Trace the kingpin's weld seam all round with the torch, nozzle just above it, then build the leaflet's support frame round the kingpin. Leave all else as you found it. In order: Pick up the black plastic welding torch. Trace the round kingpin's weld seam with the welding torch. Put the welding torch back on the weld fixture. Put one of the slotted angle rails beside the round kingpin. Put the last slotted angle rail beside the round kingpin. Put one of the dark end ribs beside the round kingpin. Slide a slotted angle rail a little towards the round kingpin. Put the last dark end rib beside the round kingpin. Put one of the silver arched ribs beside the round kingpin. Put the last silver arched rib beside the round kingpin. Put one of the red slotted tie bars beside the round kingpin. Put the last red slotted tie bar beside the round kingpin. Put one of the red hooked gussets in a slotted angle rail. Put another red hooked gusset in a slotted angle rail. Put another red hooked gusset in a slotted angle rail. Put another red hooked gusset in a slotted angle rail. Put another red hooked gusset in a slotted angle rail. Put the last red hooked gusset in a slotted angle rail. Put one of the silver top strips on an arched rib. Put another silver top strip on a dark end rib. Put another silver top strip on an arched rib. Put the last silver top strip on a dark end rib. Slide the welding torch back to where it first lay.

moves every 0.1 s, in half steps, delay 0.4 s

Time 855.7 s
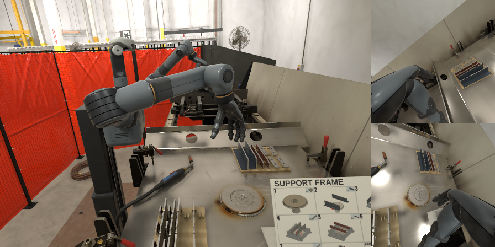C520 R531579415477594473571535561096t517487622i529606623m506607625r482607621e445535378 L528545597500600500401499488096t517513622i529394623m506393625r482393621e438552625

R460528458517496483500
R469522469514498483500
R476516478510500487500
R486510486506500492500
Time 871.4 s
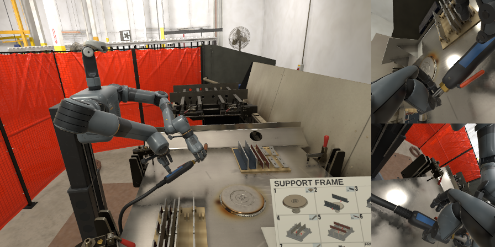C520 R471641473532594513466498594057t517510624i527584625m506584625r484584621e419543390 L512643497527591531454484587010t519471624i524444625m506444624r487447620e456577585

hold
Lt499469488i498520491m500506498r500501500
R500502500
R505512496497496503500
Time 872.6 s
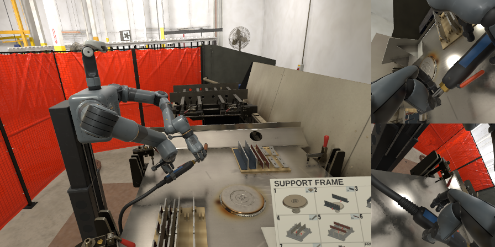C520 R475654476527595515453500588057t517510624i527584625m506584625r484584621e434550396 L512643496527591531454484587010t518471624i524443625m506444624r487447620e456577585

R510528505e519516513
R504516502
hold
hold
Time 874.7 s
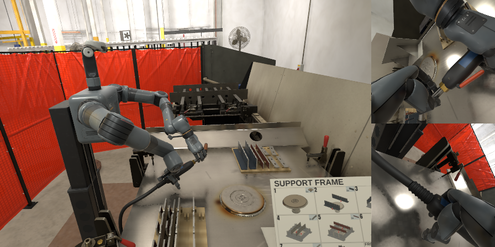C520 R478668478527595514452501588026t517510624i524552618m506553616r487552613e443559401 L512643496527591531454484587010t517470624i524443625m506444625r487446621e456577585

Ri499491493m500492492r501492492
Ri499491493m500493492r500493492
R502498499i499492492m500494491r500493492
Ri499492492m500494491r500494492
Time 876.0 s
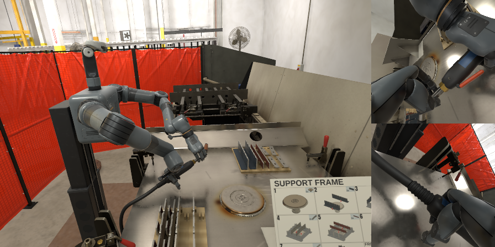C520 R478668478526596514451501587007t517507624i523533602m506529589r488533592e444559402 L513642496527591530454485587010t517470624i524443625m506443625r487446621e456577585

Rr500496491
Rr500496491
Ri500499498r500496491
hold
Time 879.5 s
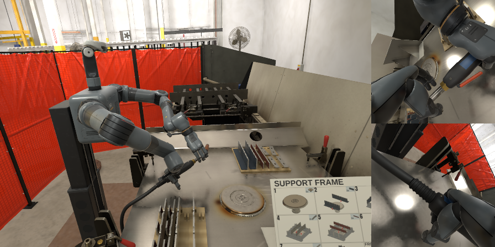C520 R479669478526595514452500588003t517509624i523530593m506527581r488531581e444559401 L511637495526591531454484587045t517484623i526422625m506423625r485422621e456575585

R497492500499502498500 L554464536464494504500e483502545
R498486494496504501500 L557464536464494504500e484500540
R497480487490506503500 L555466535464494504500e483506535
R493476480482508507500 L554466533464494504500e483504533
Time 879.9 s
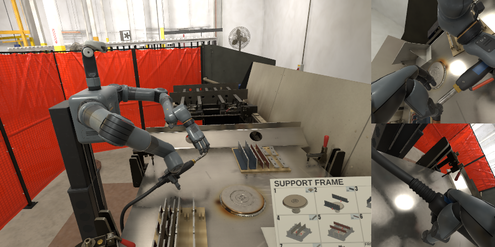C520 R479669478526595514452500588003t517509624i523530593m506527581r488531581e444559401 L515627496525595519452495588045t517484623i526422625m506423625r485422621e455572589

R489468475478510511500 L550470531466494503500
R490462472473512512500m500500497r500499495 L543472529470494502500
R487452469469514513500r500499494 L533478524476496502500
R486452468468516514500m500500496 L523484518483498501500
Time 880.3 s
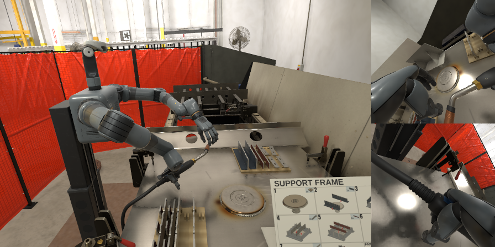C520 R478667476525597508454504589003t517509624i523530593m506527581r488530580e444557401 L527619503522597494448517584045t517484623i526422625m506423625r485422621e452573598

R487454466467516517500i500498498r500498494 L513488510490498501500
R489458468466516518500m500500496e507474512 L504494505
R490456469466516518500e510474515
R487458469467516520500e510478515
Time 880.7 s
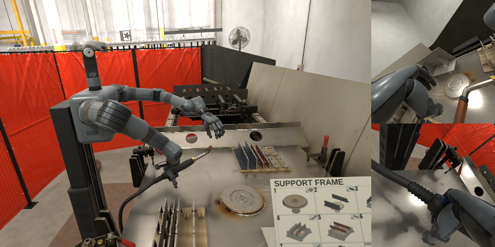C520 R476660469517598488461518590004t517509624i523531594m506527580r488529578e442549402 L536614508520595475445532577045t517484623i526422625m506423625r485422621e450574602

R486458468467516520500e510482515
R486458470467516520500e513480518
R486458470467516520500e515480521
R487460469467516520500 L498498501
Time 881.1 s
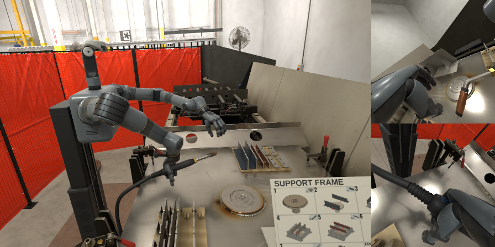C520 R474652461505594465468535588004t517509624i523532595m506527580r488528577e442543402 L537613508520594473445534576045t517484623i526422625m506423625r485422621e449573602

R489458468466518521500
R487460466466518521500r500499494
R486462468468516521500r500498493
R486462468468516521500
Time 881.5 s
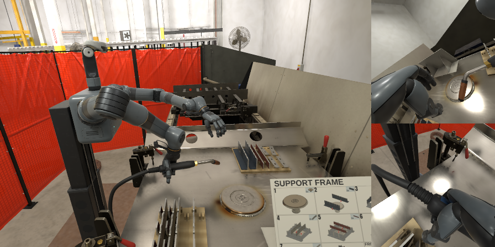C520 R471645453491584446473550582004t517509624i523533595m506527580r488528577e442538404 L537613508520594473445534576045t517484623i526422625m506423625r485422621e449574602

R488464471470514520500
R489468475471514519500r500498492
R490474482477512517500
R491480486484508516500
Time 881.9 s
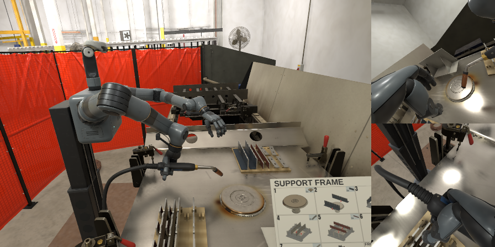C520 R468637445476568431475565572005t517509624i523533596m506528581r488528578e444536407 L537613508520594473445534576045t517484623i526422625m506423625r485422621e449574602

R492484494490506513500
hold
hold
R497494503498502507500 L497498503
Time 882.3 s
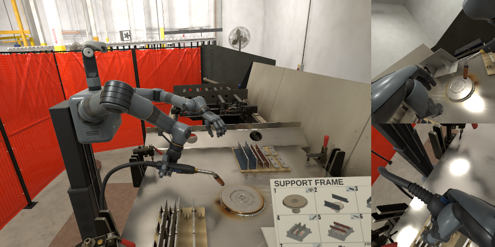C520 R467632439466554423476574562005t517509624i523534596m506528581r488528577e445534409 L537613508520594473445534576045t517484623i526422625m506423625r485422621e449574602

hold
hold
hold
R495492504 L495498504
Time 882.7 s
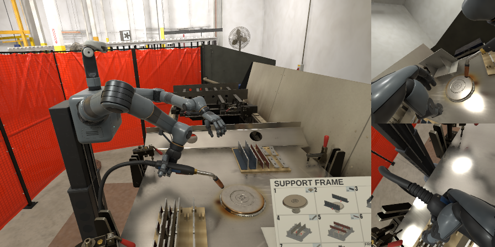C520 R466631438464551422475576560005t517509624i523534596m506528581r488528578e446534409 L537613508520594473445534576045t517484623i526422625m506423625r485422621e449574602

hold
hold
R497494505
hold
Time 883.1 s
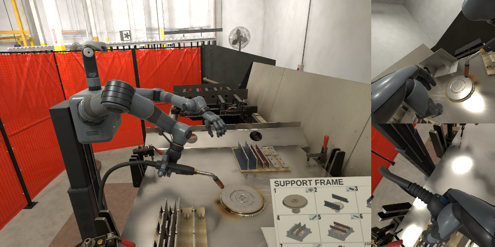C520 R466631438464550421475576560005t517509624i523534597m506528581r488528578e446534409 L537613508520594473445534576045t517484623i526422625m506423625r485422621e449574602

hold
hold
hold
R495504504
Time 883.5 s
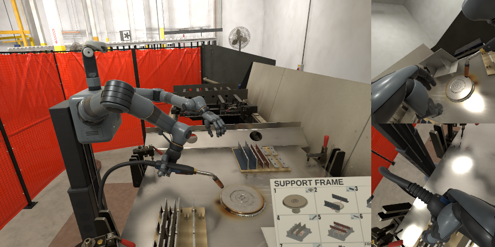C520 R466631438464550421475576560005t517509624i523534597m506528581r488528578e446534409 L537613509520594473445534576045t517484623i526422625m506423625r485422621e449574602

R494518505e520510514
R494528505e523510518
R494532505498502507500
R494530505499502508500
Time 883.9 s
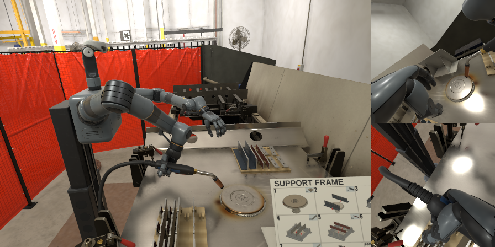C520 R466631438464551421475576560005t517509624i523534597m506528581r488528578e446534409 L537613509520594473445534576045t517484623i526422625m506423625r485422621e449574602

R495524504
R497518503
R497512503
R497504503
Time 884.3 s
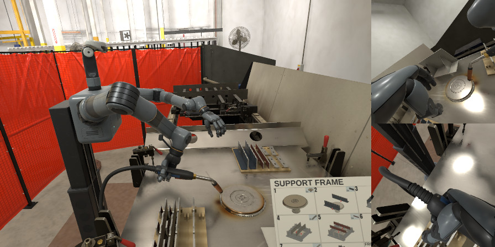C520 R465639439464550421474576560005t517509624i523534597m506528581r488528578e449536412 L537613509520594473445534576045t517484623i526422625m506423625r485422621e449574602

R498498504
hold
hold
hold
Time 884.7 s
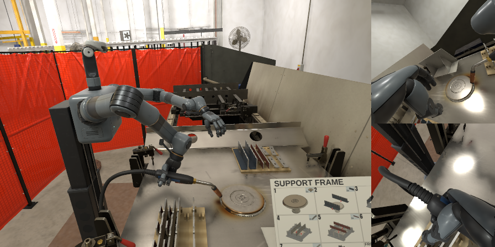C520 R464643439463550421474575560005t517509624i523534597m506528581r488528578e451540413 L537613509520594473445534576045t517484623i526422625m506423625r485422621e449574602

R497492503498504507500
hold
R497494503499502508500
hold
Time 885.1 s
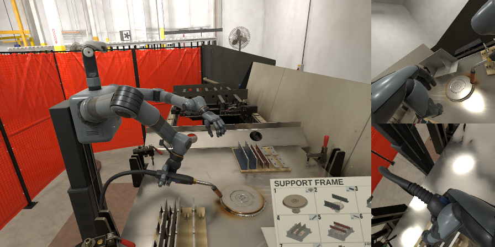C520 R464644439463550421474575560005t517509624i523534597m506528581r488528578e452540413 L537613509520594473445534576045t517484623i526422625m506423625r485422621e449574602

hold
hold
hold
hold
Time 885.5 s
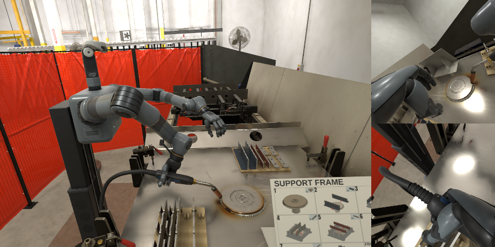C520 R464644439462549422473575560005t517509624i523534597m506528581r488528578e452540413 L537613509520594473445534576045t517484623i526422625m506423625r485422621e449574602

R499496496498508507500
R500498484498514507500
R508496475500518506500
R518494472500520506500
R529494476500518506500
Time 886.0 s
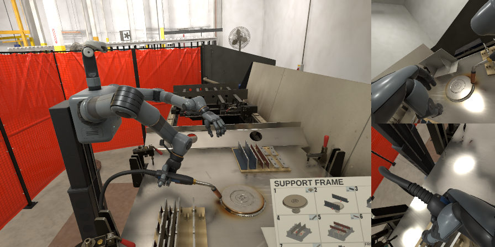C520 R464644438462549422473575560005t517509624i523534597m506528581r488528578e452540413 L537613509520594473445534576045t517484623i526422625m506423625r485422621e449574602

R533494480500514506500
R535494486498510507500e512506511
R535494489498508507500e516506516
R538494492498508504500e516508516
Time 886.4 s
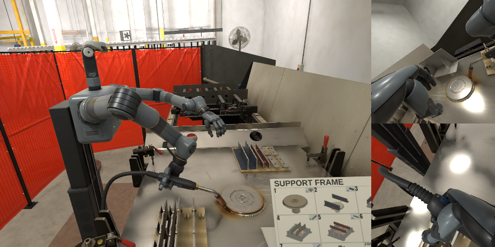C520 R467644433453549427480575563005t517509624i523534597m506528581r488528578e450541411 L537613508520594473445534576045t517484623i526422625m506423625r485422621e449574602

R536494493500508506500e512508514
R536492493500506506500e514508517
R537492495500504506500e517510520
R538492499500504506500e517514520
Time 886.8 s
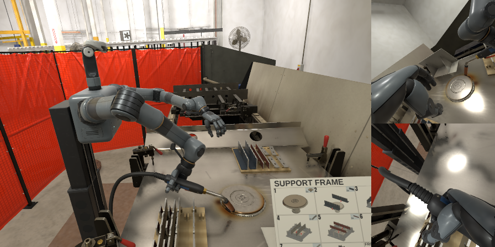C520 R475645429448549429484575564005t517509624i523534597m506528581r488528578e452543412 L537613509520594473445534576045t517484623i526422625m506423625r485422621e449574602

R537494500e517516520
R538494502e517516523
R538494502e518516527
R538494505e518518527
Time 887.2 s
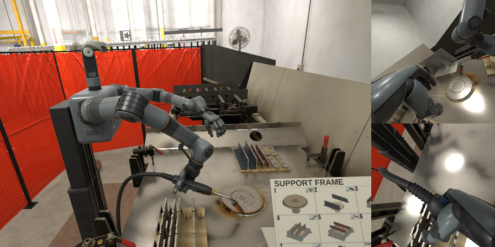C520 R483645427447549431486575564005t517509624i523534597m506528581r488528578e455545415 L537613508520594473445534576045t517484623i526422625m506423625r485422621e449574602

R538492505e518518527
R538492507500500506500e519516529 Le501504502
R536494509e519520531 Le501512502
R539490512501498507500e517522533 Le501506502
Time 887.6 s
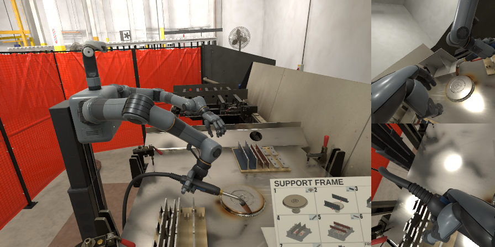C520 R492645427447549431486575564005t517509624i523534597m506528581r488528578e459548419 L537614509520594473445534576045t517484623i526422625m506423625r485422621e449574602

R541488515501498507500e518520534 Le501496502
R538492515501498507500e518524537 Le501498502
R537492516500496506500e518520540
R538490520498494507500
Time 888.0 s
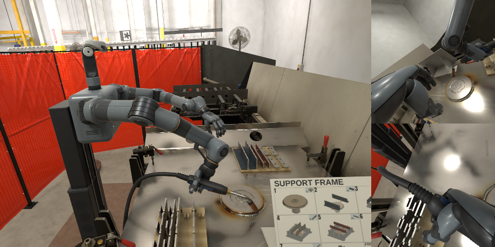C520 R500645427448549430485576564005t517509624i523534597m506528581r488528578e462552425 L537613508520594473445534576045t517484623i526422625m506423625r485422621e449574602

R538488523498494507500
R536490527501492507500
R534490529501490507500
R529490531500490506500
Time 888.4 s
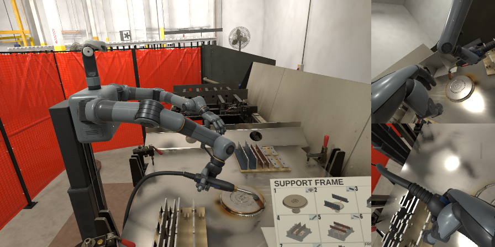C520 R508646429452549428482575563005t517509624i523534597m506528581r488528578e466556432 L537613508520594473445534576045t517484623i526422625m506423625r485422621e449574602

R522488529500490506500
R512488521500494506500
hold
hold
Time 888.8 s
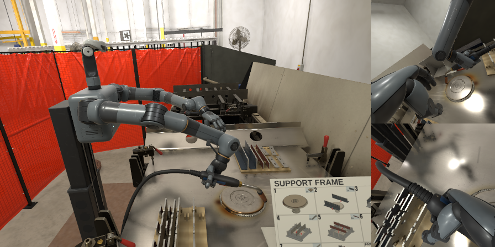C520 R515646434458549424476575561005t517509624i523534597m506528581r488528578e469562441 L537613508520594473445534576045t517484623i526422625m506423625r485422621e449574602

hold
hold
hold
hold
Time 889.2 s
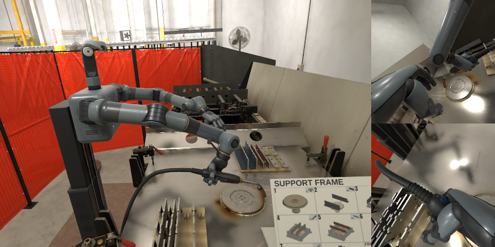C520 R517646437462549422473575560005t517509624i523534597m506528581r488528578e469564445 L537613509520594473445534576045t517484623i526422625m506423625r485422621e449574602

hold
hold
hold
hold
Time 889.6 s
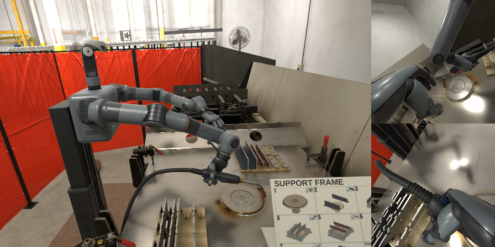C520 R517646437462549422473575560005t517509624i523534597m506528581r488528578e469564445 L537613508520594473445534576045t517484623i526422625m506423625r485422621e449574602

hold
R498490510498496507500
R490490519498488507500
R483490527500484506500
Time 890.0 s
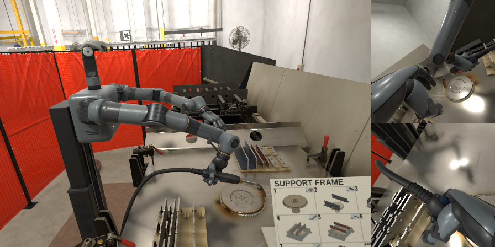C520 R517646437462549422473575560005t517509624i523534597m506528581r488528578e469564445 L537613508520594473445534576045t517484623i526422625m506423625r485422621e449574602

R478490529500484506500
R471492527500486506500e498466488
R467494526498488504500e495466488 Le503502500
R466494518498490504500e494472487 Le501506502
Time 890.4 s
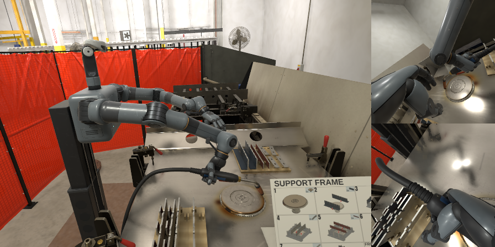C520 R516646439467549419469575558005t517509624i523534597m506528581r488528578e469562444 L537613509520594473445534576045t517484623i526422625m506423625r485422621e449574602

R462496514498494507500e493476482
R462494511500496506500e493474482 Le501498502
R459496511498496504500
R458496509497496505500
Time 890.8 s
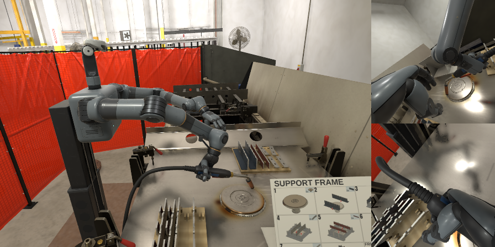C520 R510646445476549416463575555005t517509624i523534596m506528581r488528578e469555441 L537614509520594473445534576045t517484623i526422625m506423625r485422621e449573602

R461490507
R460492505
R459492504
R457494502
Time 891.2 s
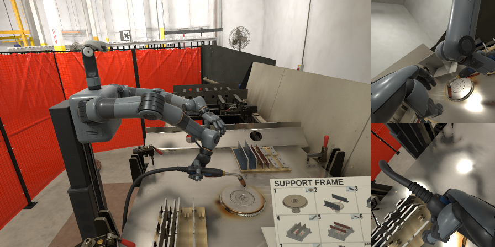C520 R501646447479549416461575554005t517509624i523534597m506528582r488528578e467551437 L537613509520594473445534576045t517484623i526422625m506423625r485422621e449574602

R456494500
R457492502500502506500e490482488
R459492501500504506500
R457492499497506505500
